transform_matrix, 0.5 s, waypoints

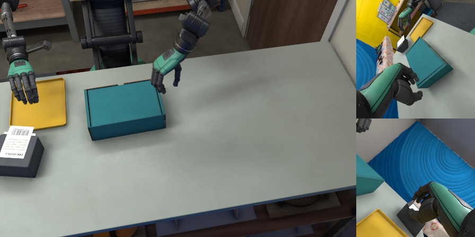R 541 -250 915, 75 10 -65, 62 23 75, 24, tips 15 28 124, 21 66 125, 4 66 125, -13 67 122, -27 69 110. L 586 178 955, 24 9 -97, -5 100 7, 26, tips 15 -26 124, 21 -67 126, 4 -67 125, -13 -68 122, -27 -70 109. Base. Camera 1354 64 1885, -56 11 -82, 18 98 1
right matrix: -0.222 0.617 0.755 0.541 0.968 0.231 0.096 -0.250 -0.115 0.752 -0.649 0.915; gripper: 0.024; thumb: 0.015 0.028 0.124; index: 0.021 0.066 0.125; middle: 0.004 0.066 0.125; ring: -0.013 0.067 0.122; little: -0.027 0.069 0.110
left matrix: -0.969 -0.055 0.240 0.586 -0.035 0.996 0.086 0.178 -0.243 0.075 -0.967 0.955; gripper: 0.026; thumb: 0.015 -0.026 0.124; index: 0.021 -0.067 0.126; middle: 0.004 -0.067 0.125; ring: -0.013 -0.068 0.122; little: -0.027 -0.070 0.109
base: 0.000 0.000 0.000

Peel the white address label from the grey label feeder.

right matrix: -0.109 0.591 0.799 0.584 0.994 0.069 0.085 -0.289 -0.005 0.804 -0.595 0.887; thumb: 0.015 0.027 0.124; index: 0.021 0.067 0.125; middle: 0.004 0.067 0.126
left matrix: -0.969 -0.055 0.239 0.588 -0.036 0.996 0.086 0.177 -0.243 0.075 -0.967 0.953; index: 0.021 -0.068 0.126
